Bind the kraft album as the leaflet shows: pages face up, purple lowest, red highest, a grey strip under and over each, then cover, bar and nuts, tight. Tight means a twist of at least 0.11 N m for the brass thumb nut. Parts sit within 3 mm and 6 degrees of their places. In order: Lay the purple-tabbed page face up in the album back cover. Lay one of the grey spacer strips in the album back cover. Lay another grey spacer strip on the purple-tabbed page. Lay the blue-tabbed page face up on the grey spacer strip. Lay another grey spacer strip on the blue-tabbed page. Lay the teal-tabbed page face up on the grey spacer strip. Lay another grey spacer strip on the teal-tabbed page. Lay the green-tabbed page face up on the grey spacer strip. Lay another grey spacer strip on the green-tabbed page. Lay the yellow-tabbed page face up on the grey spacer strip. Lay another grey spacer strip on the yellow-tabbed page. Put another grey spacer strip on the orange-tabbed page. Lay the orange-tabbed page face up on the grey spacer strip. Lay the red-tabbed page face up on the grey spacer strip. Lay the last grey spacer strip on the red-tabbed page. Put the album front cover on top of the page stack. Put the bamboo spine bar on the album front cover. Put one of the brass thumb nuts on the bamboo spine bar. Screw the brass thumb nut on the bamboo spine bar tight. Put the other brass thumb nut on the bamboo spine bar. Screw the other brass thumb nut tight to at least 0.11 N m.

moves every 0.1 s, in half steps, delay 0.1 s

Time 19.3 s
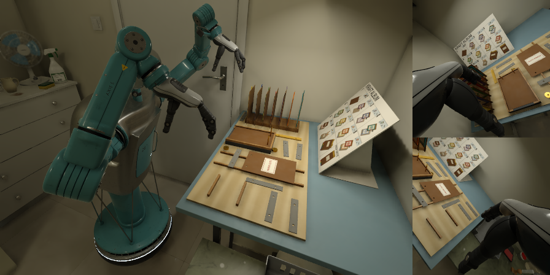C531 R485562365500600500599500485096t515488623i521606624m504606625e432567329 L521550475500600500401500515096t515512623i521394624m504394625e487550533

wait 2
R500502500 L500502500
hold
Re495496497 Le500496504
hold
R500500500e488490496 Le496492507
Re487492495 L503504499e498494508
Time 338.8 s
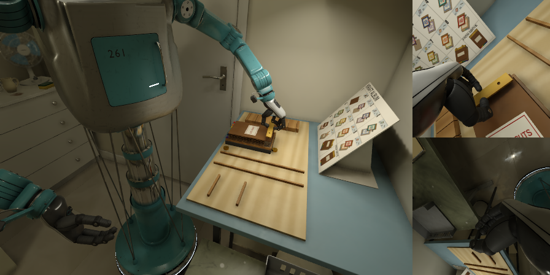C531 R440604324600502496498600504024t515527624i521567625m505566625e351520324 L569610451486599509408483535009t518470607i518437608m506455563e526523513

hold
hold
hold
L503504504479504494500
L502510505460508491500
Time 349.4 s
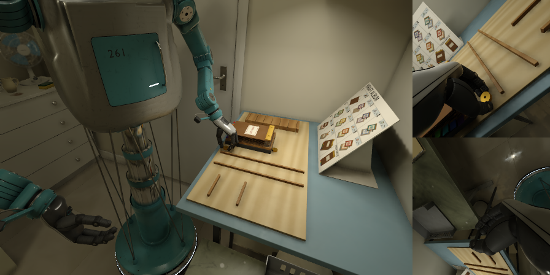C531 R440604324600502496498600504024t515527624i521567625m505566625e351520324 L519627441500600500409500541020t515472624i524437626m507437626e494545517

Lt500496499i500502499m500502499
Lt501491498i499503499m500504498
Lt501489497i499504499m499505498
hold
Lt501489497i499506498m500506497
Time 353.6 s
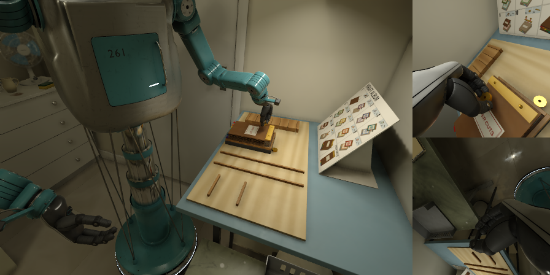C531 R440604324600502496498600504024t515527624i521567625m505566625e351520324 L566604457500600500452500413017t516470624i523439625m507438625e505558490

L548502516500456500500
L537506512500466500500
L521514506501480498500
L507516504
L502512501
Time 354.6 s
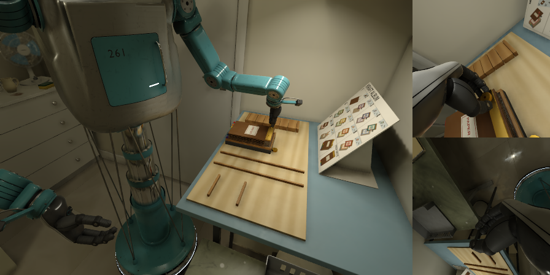C531 R440604324600502496498600504024t515527624i521567625m505566625e351520324 L574607460500600500475500403017t515470624i524439626m506437626e510558480

L500504500502500501500
L500508500
L498510499
L498508499
L500506500
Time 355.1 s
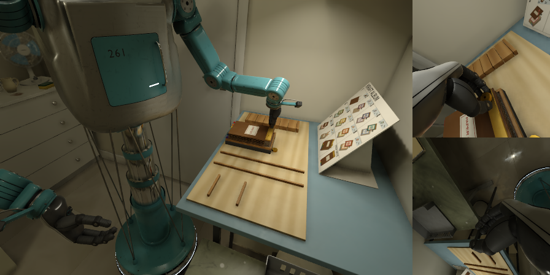C531 R440604324600502496498600504024t515527624i521567625m505566625e351520324 L573608460500600501475501403017t515470624i524439626m506437626e510558480

L500506500
L500508500
L500508500
hold
hold
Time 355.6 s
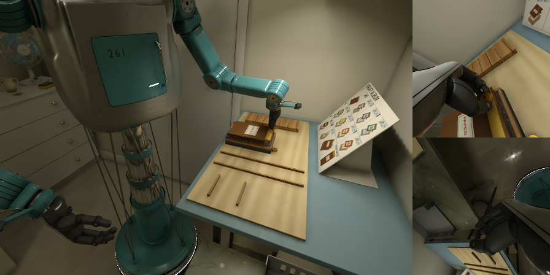C531 R439604324600502496498600504024t515527624i521567625m505566625e351520324 L574610460500600501475501403017t515470624i524439626m506438626e509558479

L500504500e506496505
Le518486518
L500502500e530476529
Le537470533
Le538466531
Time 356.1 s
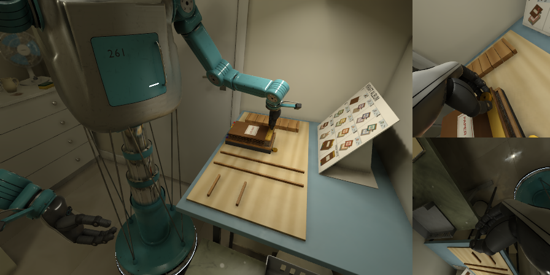C531 R439604324600502496498600504024t515527624i521567625m505566625e351520324 L574610460500600501475501403017t515470624i524439626m506438626e515554485

Le538462526
Lt502490497m500506497e540460523
Le539460520
Le537460515
Le535458511
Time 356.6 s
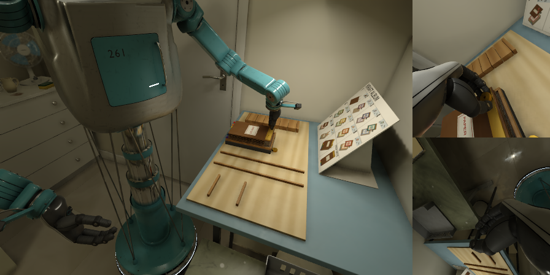C531 R439604324600502496498600504024t515527624i521567625m505566625e351520324 L574610460500600501475501403017t515470624i524439626m506438625e522546490

L501502498e535458507
Le531462505
L500502500499506502500
L500502500499516502500
L500502500500532500500
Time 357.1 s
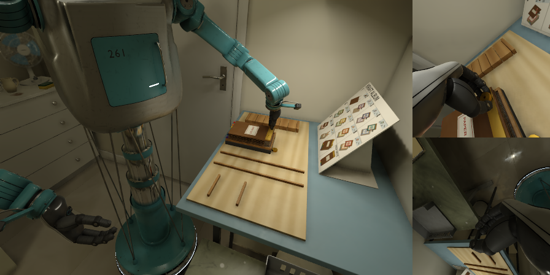C531 R439604324600502496498600504024t515527624i521567625m505566625e351520324 L574610460500600501473501404017t516470624i524439626m506438625e530537492

L500502500500548500500
L501502498500566500500
L503502499500580500500
L502502501500592500500
L502500501500598500500
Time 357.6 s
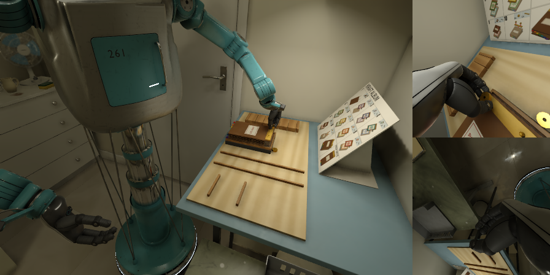C531 R439604324600502496498600504024t515527624i521567625m505566625e351520324 L574610460500600501428501431017t516470624i524439625m506438625e530530501

L503500499500602500500
L501500498499604502500
L501500498500604500500
L501502498500604500500t499489497i498505498m500504499
L501500498500604500500
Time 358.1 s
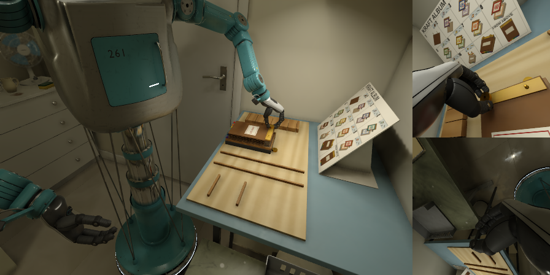C531 R439604324600502496498600504024t515527624i521567625m505566625e351520324 L574610460500600501403500523017t516471624i524439625m506439625e531510513

L501500498500604500500
L503500499498604499500
L503500499498604499500
L501500498500604500500
L501500498500604500500
